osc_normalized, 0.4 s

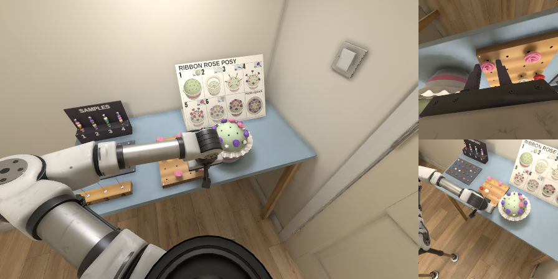R 630 22 827, 33 10 -94, -28 96 0, 33. Base. Camera 250 -1 1376, 69 -1 -72, -1 -100 0

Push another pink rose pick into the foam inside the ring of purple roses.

[0.000, 0.000, 0.000, 0.000, 0.000, 0.000, 0.50, 0.000, 0.000, 0.000]
